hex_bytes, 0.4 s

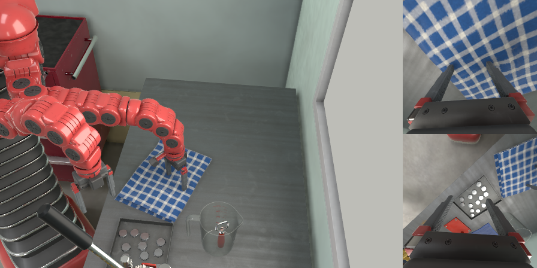R -283 954 678, 0 100 0, 78 0 63, 80. L -79 1168 923, 1 100 0, -65 0 76, 80. Camera 1184, 1 71 70, 100 -1 0

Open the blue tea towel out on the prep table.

8008008008008008000008048007F5800800800000
